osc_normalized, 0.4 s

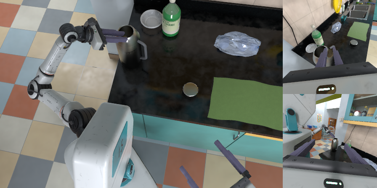R 307 -111 460, -2 100 -7, 100 2 -1, 128. L 384 514 314, 79 -14 -59, -17 -98 0, 24. Camera 128 -137 1279, 16 35 -92, 83 -55 -6

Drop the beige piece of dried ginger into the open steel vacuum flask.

[0.000, 0.000, 0.000, 0.000, 0.000, 0.000, -1.00, 0.203, 0.222, -0.050, 0.000, 0.000, 0.000, 0.68]
